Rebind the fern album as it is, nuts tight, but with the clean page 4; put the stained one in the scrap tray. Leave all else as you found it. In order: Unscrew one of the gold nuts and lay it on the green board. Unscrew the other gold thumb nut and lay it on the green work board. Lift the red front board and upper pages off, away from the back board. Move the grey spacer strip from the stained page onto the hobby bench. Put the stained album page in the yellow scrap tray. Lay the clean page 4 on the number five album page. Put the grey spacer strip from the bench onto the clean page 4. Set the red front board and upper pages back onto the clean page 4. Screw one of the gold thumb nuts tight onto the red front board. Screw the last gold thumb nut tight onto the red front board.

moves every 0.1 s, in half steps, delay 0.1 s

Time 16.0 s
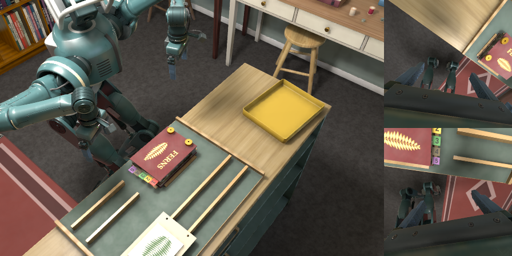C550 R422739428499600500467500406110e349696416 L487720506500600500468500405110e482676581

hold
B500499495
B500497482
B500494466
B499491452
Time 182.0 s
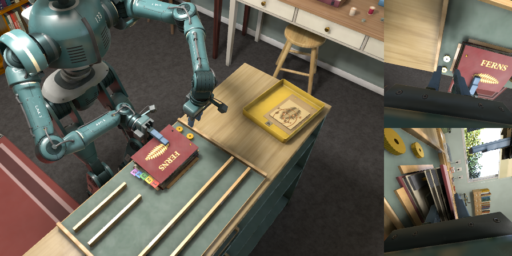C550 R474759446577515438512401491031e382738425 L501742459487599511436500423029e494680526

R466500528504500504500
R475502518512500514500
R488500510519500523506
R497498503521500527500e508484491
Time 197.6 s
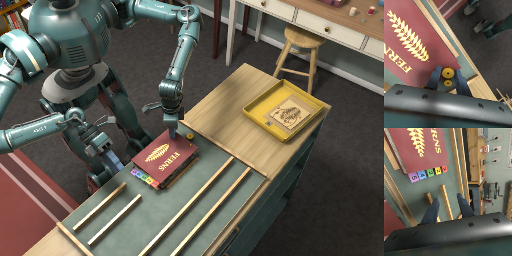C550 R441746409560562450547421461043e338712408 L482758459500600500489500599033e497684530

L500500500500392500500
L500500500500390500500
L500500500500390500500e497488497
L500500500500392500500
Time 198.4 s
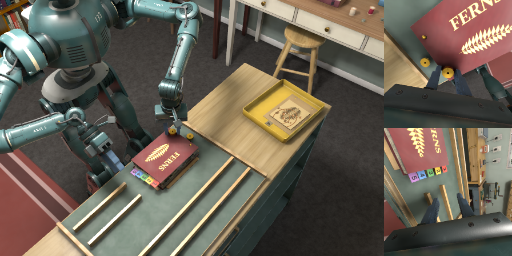C550 R441746409560562450547421461043e338712408 L482758459500600500404500471033e496681529

L500500500500390500500
L500500500500392500500e496486496
L500500500500392500500
L500500500500392500500
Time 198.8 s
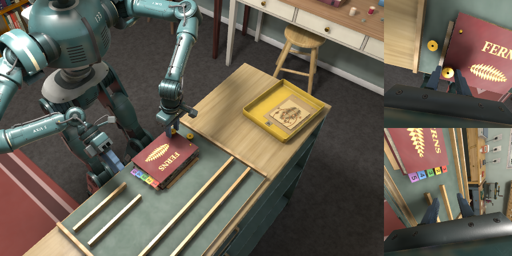C550 R441746409561562450547421461043e338712408 L481758459500600500458500409033e496678529

L500500500500390500500e494486495
L500500500501390499500
L500498500501390499500
L500498500500390500500e494484497
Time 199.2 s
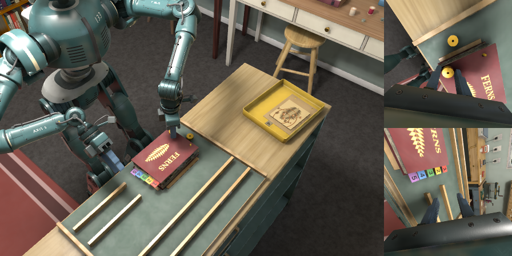C550 R441746409560562450547421461043e338712408 L481757459501600501539500408033e494675528

L501500501500392500500
L500500500500400500500e493484496
L501500499500436500500
L500500500
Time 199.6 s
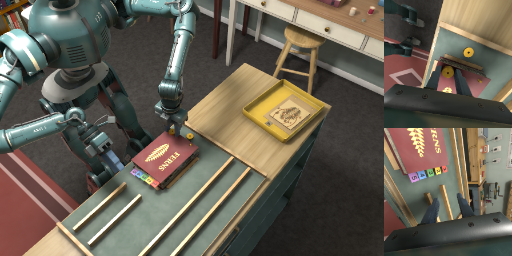C550 R441746409561562450547421461043e338712408 L482757459500600500587500451033e493673527

hold
L500500500500500500467
L500500500
hold
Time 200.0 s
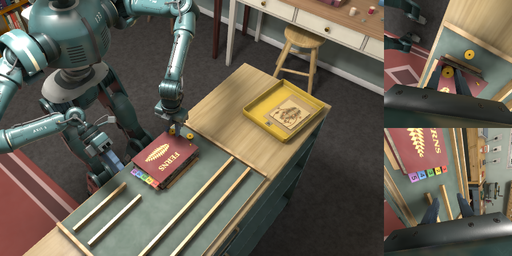C550 R441746409561562450547421461043e338712408 L482757459500600501589500455028e493672527

hold
hold
hold
L500500500500548500500
L500500500500594500500e506510505
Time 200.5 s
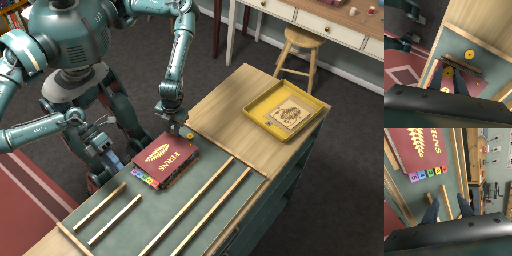C550 R441746409561562450547421461043e338712408 L482757459500600501581500442025e493673527

L500500500499606501500
L500500500499608501500
L500500500499608501500e506512505
L500500500499610501500
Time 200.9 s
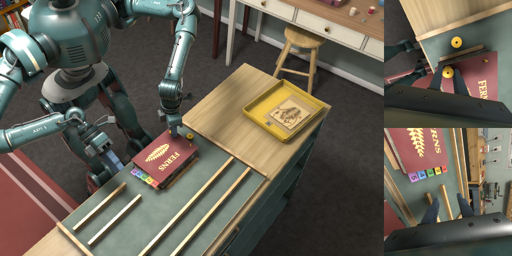C550 R441746409560562450547421461043e338712408 L482757459501600501523500403025e495676528

L499500499499610501500
L499500499499608501500e504512501
L500500500499610501500
L500500500500610503500
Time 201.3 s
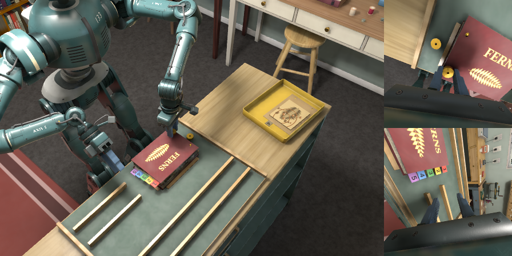C550 R441746409561562450547421461043e338712408 L482757459501600500435501424025e496679529

L500500500500608503500e503508503
L500502500500608503500
L499502499499608501500
L499502501501610501500e503512503
